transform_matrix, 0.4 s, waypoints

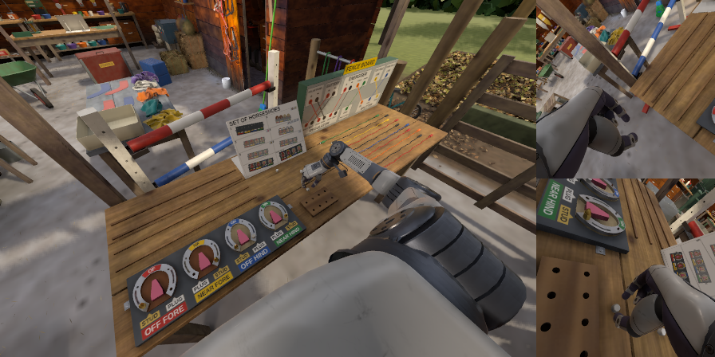R 465 -515 901, 0 0 -100, 50 87 0, 14, tips 15 26 124, 15 67 125, 6 44 74, -10 41 66, -22 39 60. L 530 399 1197, 0 0 -100, -94 35 0, 10, tips 15 -29 125, 15 -65 125, 7 -43 74, -10 -40 66, -21 -39 59. Base. Camera 115 -44 1574, 55 -37 -75, -55 -83 0
right matrix: -0.868 0.496 0.001 0.465 0.496 0.868 -0.001 -0.515 -0.001 -0.001 -1.000 0.901; gripper: 0.014; thumb: 0.015 0.026 0.124; index: 0.015 0.067 0.125; middle: 0.006 0.044 0.074; ring: -0.010 0.041 0.066; little: -0.022 0.039 0.060
left matrix: -0.348 -0.938 0.000 0.530 -0.938 0.348 -0.002 0.399 0.002 0.000 -1.000 1.197; gripper: 0.010; thumb: 0.015 -0.029 0.125; index: 0.015 -0.065 0.125; middle: 0.007 -0.043 0.074; ring: -0.010 -0.040 0.066; little: -0.021 -0.039 0.059
base: 0.000 0.000 0.000

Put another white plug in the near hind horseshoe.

right matrix: -0.868 0.496 0.001 0.466 0.496 0.868 -0.001 -0.515 -0.001 -0.001 -1.000 0.888; gripper: 0.015; index: 0.015 0.068 0.126; little: -0.021 0.039 0.059
left matrix: -0.350 -0.937 0.000 0.530 -0.937 0.350 -0.003 0.399 0.003 -0.001 -1.000 1.197; thumb: 0.016 -0.028 0.125; index: 0.015 -0.064 0.125; middle: 0.007 -0.043 0.075; little: -0.021 -0.038 0.059
